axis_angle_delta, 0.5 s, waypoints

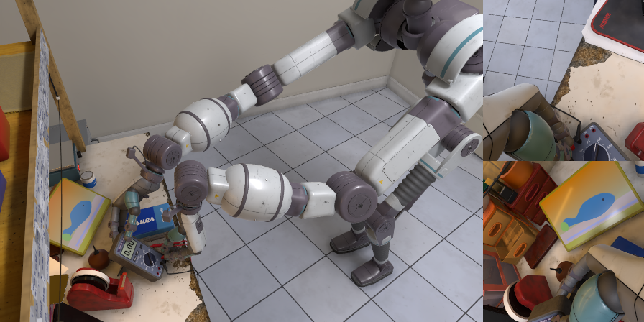R 1059 137 111, 31 87 -38, 60 -49 -63, 25, tips 23 35 153, 31 80 154, 6 80 154. L 956 190 60, 63 -30 -71, 56 -46 69, 0, tips 21 -52 152, 30 -67 155, 6 -66 154. Camera 983 834 945, -26 -70 -67, -93 36 0

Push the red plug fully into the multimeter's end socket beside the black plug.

right position: -0.1 0.4 -1.0; rotation: -0.43 0.90 0.09 0.6; gripper: 0.9; thumb: 0.1 3.3 -1.2; index: -0.2 -2.2 -0.8; middle: 0.0 -1.1 -0.4
left position: 1.2 -0.8 -1.3; rotation: -0.67 -0.28 -0.68 0.6; thumb: 0.1 -0.2 -0.1; index: 0.0 0.4 -0.2; middle: 0.0 0.0 0.0
